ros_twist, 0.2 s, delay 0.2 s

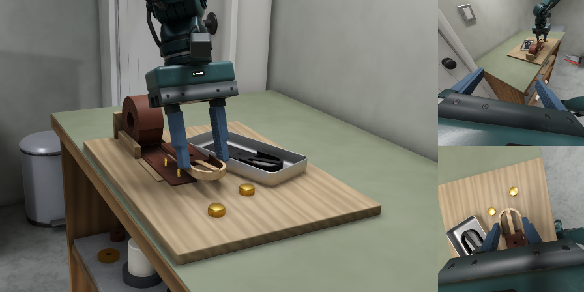R 397 -401 60, -6 -38 -92, -99 17 -1, 46. L 352 161 217, 49 -80 -33, -85 -36 -38, 110. Base. Camera -15 -941 329, 59 73 -35, 78 -62 4

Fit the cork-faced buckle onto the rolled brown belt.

right_twist: {linear: {x: -0.014, y: 0.005, z: -0.017}, angular: {x: 0.00, y: 0.00, z: 0.00}}
right_gripper: {position: 0.035}
left_twist: {linear: {x: 0.000, y: 0.000, z: 0.000}, angular: {x: 0.00, y: 0.00, z: 0.00}}
left_gripper: {position: 0.110}
cmd_vel: {linear: {x: 0.000, y: 0.000}, angular: {z: 0.00}}
